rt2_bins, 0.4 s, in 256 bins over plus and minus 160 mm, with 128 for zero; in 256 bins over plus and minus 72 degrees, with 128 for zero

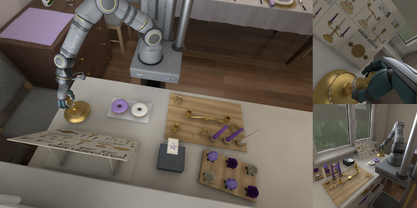R 418 -355 888, -1 -1 -100, 98 -19 0, 42, tips 12 12 105, 17 67 106, 3 67 105. Base. Camera 775 108 1597, -52 -3 -86, -15 99 5

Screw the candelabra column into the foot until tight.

0 127 127 128 128 128 201 119 128 128 128 128 128 128 128 128 128 128 128 128
